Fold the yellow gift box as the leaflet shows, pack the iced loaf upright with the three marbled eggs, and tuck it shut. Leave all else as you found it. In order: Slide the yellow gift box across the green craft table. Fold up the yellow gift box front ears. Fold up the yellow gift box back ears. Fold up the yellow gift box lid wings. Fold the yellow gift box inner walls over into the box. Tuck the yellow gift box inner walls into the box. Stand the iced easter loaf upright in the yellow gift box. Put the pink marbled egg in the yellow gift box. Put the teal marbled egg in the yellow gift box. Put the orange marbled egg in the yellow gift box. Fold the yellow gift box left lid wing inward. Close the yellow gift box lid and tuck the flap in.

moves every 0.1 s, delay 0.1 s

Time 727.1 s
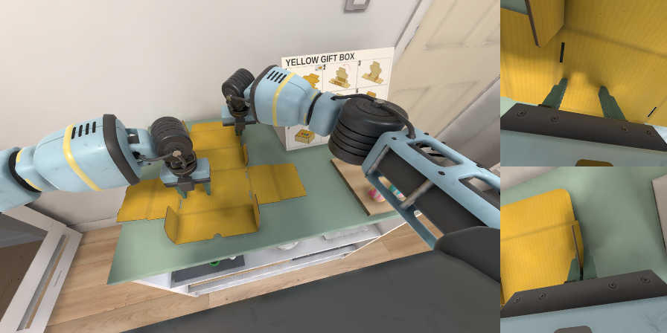C550 R488604376495596528599500517002e549547310 L460612315500600500599500516059e396548272 E488550

R500494482489499499500
R499498486492499500500
hold
hold
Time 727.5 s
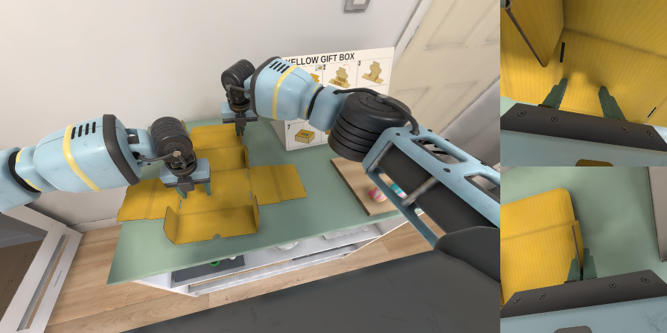C550 R489601372497598519599500516002e549545310 L460612314500600500599500515059e396548272 E488550

R498503494
R501500485495500499500
R505497476492501499500
R505498473491501499500
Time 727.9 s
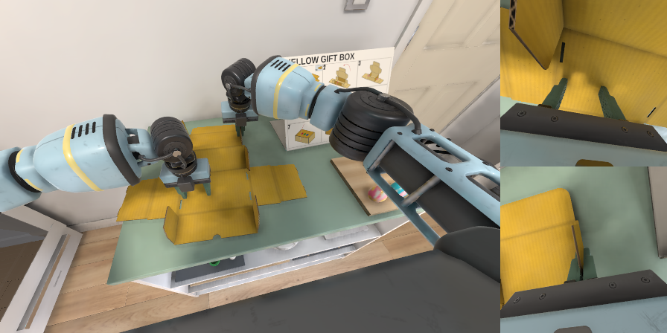C550 R490599369498599516599500515002e552545311 L460612314500600500599500515059e396548272 E488550

R504501475492500499500
R503503476493500498500
R503504478494499498500
R502504485495500499500
